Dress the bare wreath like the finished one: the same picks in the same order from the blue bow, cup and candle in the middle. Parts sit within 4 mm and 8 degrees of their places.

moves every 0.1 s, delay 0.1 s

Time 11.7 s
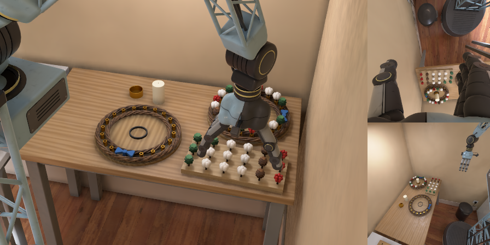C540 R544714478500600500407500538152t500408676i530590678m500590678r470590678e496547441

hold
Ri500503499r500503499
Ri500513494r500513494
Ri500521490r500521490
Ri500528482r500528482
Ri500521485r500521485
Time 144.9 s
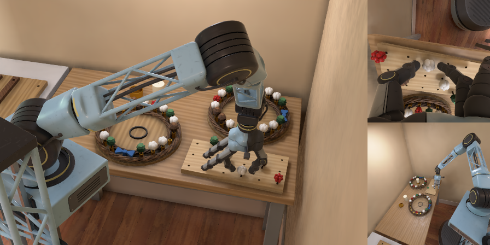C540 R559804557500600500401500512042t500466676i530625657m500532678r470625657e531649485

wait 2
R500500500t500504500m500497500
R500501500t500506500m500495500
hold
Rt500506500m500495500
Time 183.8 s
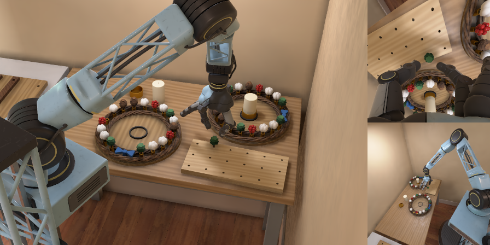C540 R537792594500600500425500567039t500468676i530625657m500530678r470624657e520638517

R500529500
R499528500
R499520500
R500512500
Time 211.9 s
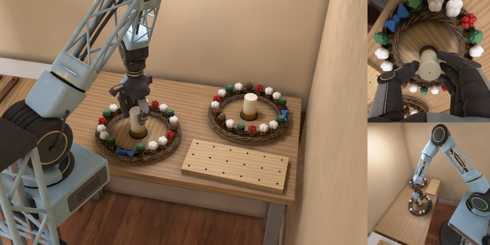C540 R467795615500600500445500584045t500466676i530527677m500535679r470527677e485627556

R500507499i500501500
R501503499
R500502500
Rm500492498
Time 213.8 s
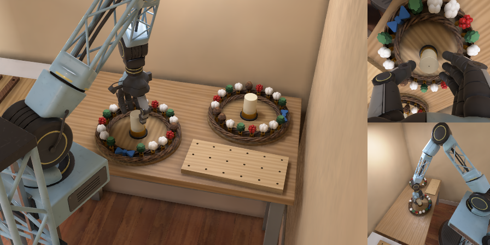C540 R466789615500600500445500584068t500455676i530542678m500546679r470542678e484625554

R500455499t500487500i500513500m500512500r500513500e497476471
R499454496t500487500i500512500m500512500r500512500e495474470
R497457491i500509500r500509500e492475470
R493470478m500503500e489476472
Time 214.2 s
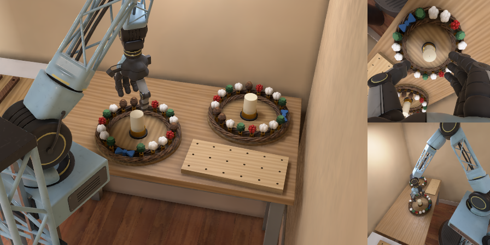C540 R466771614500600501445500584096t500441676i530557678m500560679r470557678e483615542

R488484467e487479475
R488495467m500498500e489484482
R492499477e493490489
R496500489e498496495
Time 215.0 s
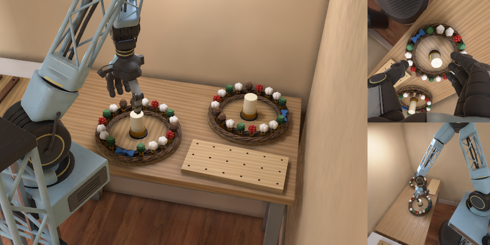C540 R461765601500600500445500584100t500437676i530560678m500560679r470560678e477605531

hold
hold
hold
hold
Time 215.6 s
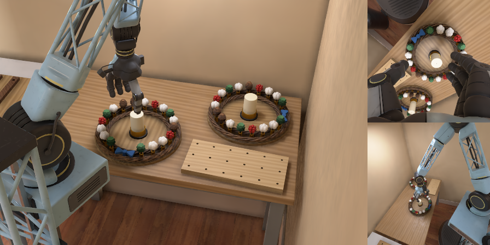C540 R461765601500600500445500584100t500437676i530560678m500560678r470560678e477605531

done
